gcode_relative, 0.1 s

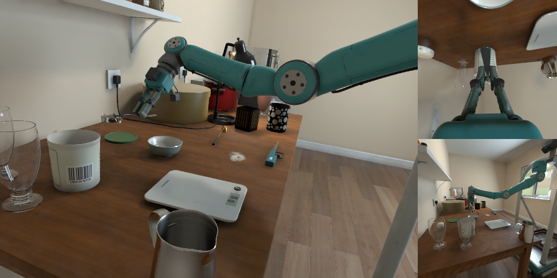R 1103 -18 160, 14 65 -74, -98 21 0, 9. Camera 657 636 351, 31 -90 -32, -93 -36 9

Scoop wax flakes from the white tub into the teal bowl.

G91 G1 X-6.3 Y-20.7 Z-4.6 A0.0 B0.0 C-0.5 S0.0
